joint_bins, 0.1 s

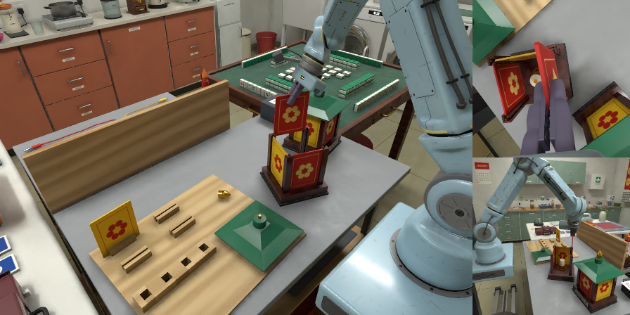R joints -2 30 -33 110 34 73 30, 529 -97 265, 20 46 -87, 92 -40 0, 2. Torso joints 583. Base. Camera 32 543 665, 60 -53 -60, -67 -74 -2

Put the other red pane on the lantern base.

128 129 128 129 129 127 127 0 128 128 128 128
